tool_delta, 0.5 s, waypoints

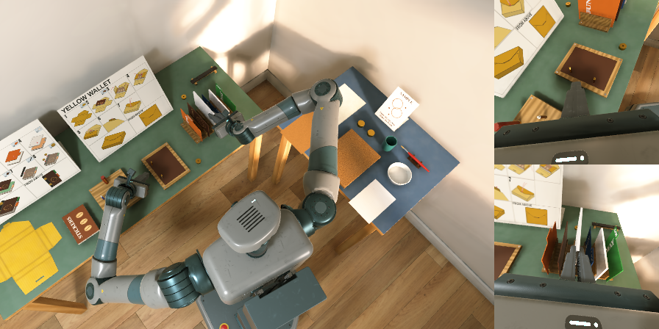R -109 1484 856, -52 57 63, 77 0 64, 5. L -385 1547 594, 17 76 62, 96 1 -27, 0. Base. Camera 1628, 3 92 39, 100 -3 0

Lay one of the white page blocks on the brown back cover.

R552463454515500522495 L500500500 B500500500
